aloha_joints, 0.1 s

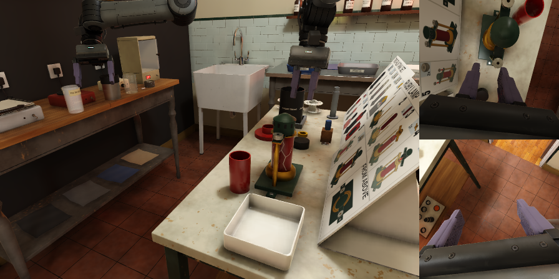R joints 29 -2 57 77 66 -101 22, 455 -474 250, 44 37 -82, 64 -77 0, 94. L joints 72 39 -125 118 -43 -46 -26, 326 169 226, 26 -5 -96, -3 -100 4, 34. Torso joints 772. Base. Camera 1062 279 415, -80 -44 -40, -46 89 -4
[1.260, 0.686, -2.173, 2.061, -0.746, -0.795, -0.456, 0.36, 0.507, -0.028, 0.992, 1.348, 1.148, -1.760, 0.385, 1.00, 0.772, 0.000, 0.000, 0.000]

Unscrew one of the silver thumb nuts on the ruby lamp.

[1.305, 0.634, -2.199, 2.029, -0.793, -0.701, -0.824, 0.36, 0.508, -0.028, 0.993, 1.348, 1.148, -1.761, 0.385, 1.00, 0.772, 0.000, 0.000, 0.000]
